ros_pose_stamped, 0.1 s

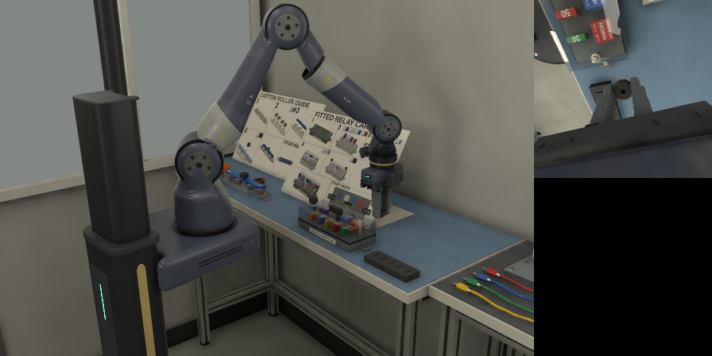R 417 -272 106, 0 0 -100, 100 -5 0, 24. Base. Camera -637 -1034 636, 63 71 -32, 74 -67 -3
pose: {position: {x: 0.4175, y: -0.2722, z: 0.1059}, orientation: {x: 0.725, y: 0.689, z: 0.001, w: 0.000}}
gripper: {position: 0.0237}
base: {forward: 0.0000, left: 0.0000, turn_left: 0.000}

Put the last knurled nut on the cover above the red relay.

pose: {position: {x: 0.4094, y: -0.2583, z: 0.1063}, orientation: {x: 0.601, y: 0.799, z: 0.001, w: 0.000}}
gripper: {position: 0.0005}
base: {forward: 0.0001, left: 0.0001, turn_left: 0.000}
